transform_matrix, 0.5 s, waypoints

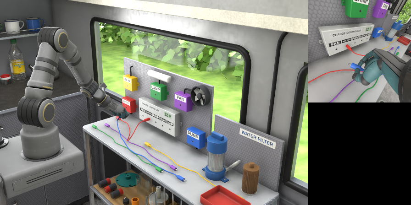R 484 131 90, 41 30 -86, 45 -89 -10, 3, tips 15 27 91, 15 47 92, 5 38 53. Base. Camera -295 -1134 747, 57 74 -37, 79 -61 -1
matrix: 0.792 0.452 0.410 0.484 0.349 -0.887 0.304 0.131 0.501 -0.098 -0.860 0.090; gripper: 0.003; thumb: 0.015 0.027 0.091; index: 0.015 0.047 0.092; middle: 0.005 0.038 0.053
base: 0.000 0.000 0.000

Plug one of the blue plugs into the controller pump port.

matrix: 0.882 0.026 0.470 0.549 -0.042 -0.990 0.134 0.047 0.469 -0.138 -0.873 0.069; gripper: 0.000; thumb: 0.016 0.042 0.082; index: 0.019 0.033 0.083; middle: 0.005 0.037 0.053
